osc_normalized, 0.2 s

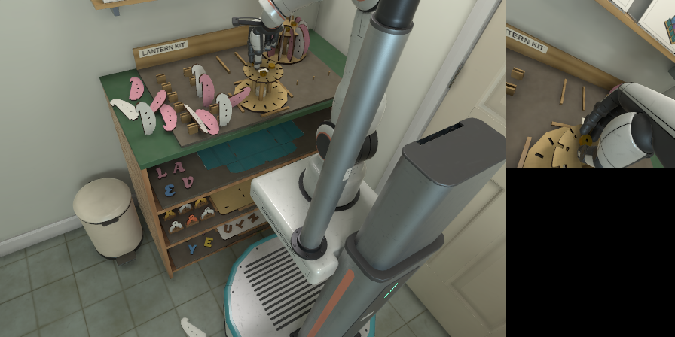R 595 -66 1010, 0 0 -100, 93 -38 0, 16, tips 21 47 177, 34 85 179, 9 85 178, -14 56 94, -30 55 85. Base. Camera -336 526 1699, 55 -37 -75, -49 -87 7

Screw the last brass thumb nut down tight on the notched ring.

[-0.003, 0.000, -0.001, -0.005, 0.004, -0.187, 0.99, 0.000, 0.011, -0.010, -0.003, -0.020, -0.004, 0.000, 0.011, -0.006, 0.000, 0.006, -0.006, -0.002, 0.001, -0.007, 0.000, 0.000, 0.000]
